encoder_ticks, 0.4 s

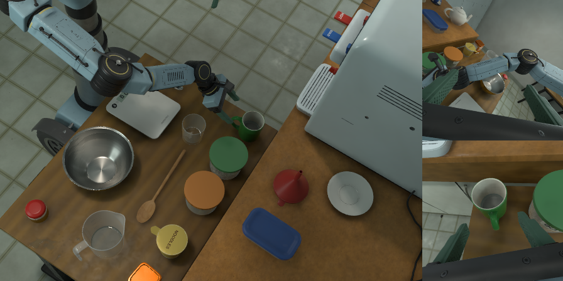R joints 75 7 -111 67 -141 43 76, 603 12 131, 63 19 -75, 29 -96 1, 82. L joints 36 23 -8 130 -98 86 15, 388 77 479, 27 -90 -35, -82 -40 40, 110. Torso joints 310. Camera 859 -812 1587, -16 42 -89, 84 53 10
2902,2131,786,2814,438,2536,2909,82,2459,2311,1958,3529,936,3023,2220,110,310

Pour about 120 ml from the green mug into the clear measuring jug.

2965,2178,797,2937,413,2594,2958,88,2458,2311,1957,3529,935,3022,2220,110,311
